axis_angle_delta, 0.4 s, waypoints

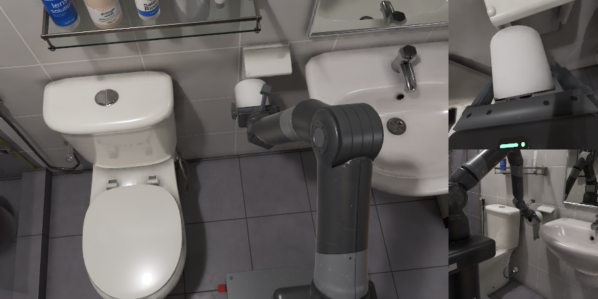R 117 -664 325, -1 -74 -67, -100 1 1, 110. Camera 261 -33 1511, -3 -38 -92, -99 10 -1

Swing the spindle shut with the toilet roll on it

position: 0.0 0.7 0.1; rotation: -0.99 0.12 -0.01 0.2
